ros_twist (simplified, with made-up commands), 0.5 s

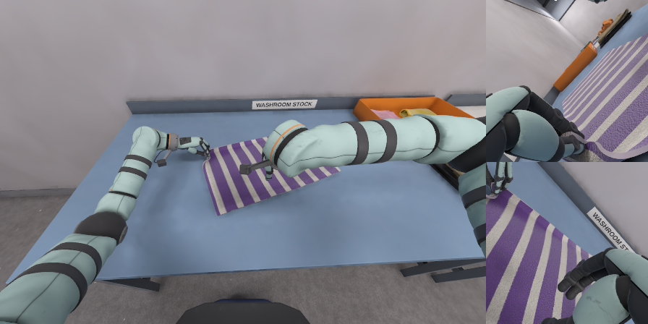R 480 -66 937, 0 0 -100, 100 0 0, 32, tips 13 17 104, 18 61 105, 4 62 105. L 642 142 841, 14 -48 -86, -24 83 -50, 0, tips 13 -35 105, 18 -42 105, 3 -40 106. Base. Head 0 36. Camera 192 1 1292, 67 0 -74, 0 -100 0

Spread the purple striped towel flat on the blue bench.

right_twist: {linear: {x: -0.001, y: 0.000, z: 0.000}, angular: {x: 0.00, y: 0.00, z: 0.00}}
right_gripper: {position: 0.032}
right_thumb: {thumb_x: 0.000, thumb_y: 0.000, thumb_z: 0.000}
right_index: {index_x: 0.000, index_y: 0.000, index_z: 0.000}
right_middle: {middle_x: 0.000, middle_y: 0.000, middle_z: 0.000}
left_twist: {linear: {x: 0.009, y: -0.034, z: 0.001}, angular: {x: 0.00, y: -0.01, z: 0.03}}
left_gripper: {position: 0.000}
left_thumb: {thumb_x: 0.000, thumb_y: 0.000, thumb_z: 0.000}
left_index: {index_x: 0.000, index_y: 0.000, index_z: 0.000}
left_middle: {middle_x: 0.000, middle_y: 0.000, middle_z: 0.000}
cmd_vel: {linear: {x: -0.014, y: 0.056}, angular: {z: -0.031}}
head: {pan: 0.00, tilt: 0.00}
